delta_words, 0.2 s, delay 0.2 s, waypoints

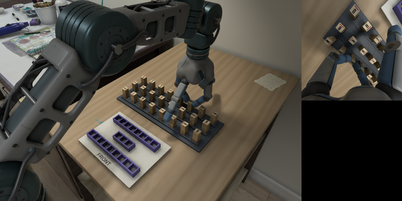R 117 444 519, 0 100 0, -74 0 68, 11, tips 0 -15 157, 121 0 141, 0 16 157, -121 0 141. Base. Camera 499, -2 65 76, 100 3 0

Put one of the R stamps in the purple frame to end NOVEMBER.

R up 19 close 11t500508496i489500508m500486493r511500508 B500500500
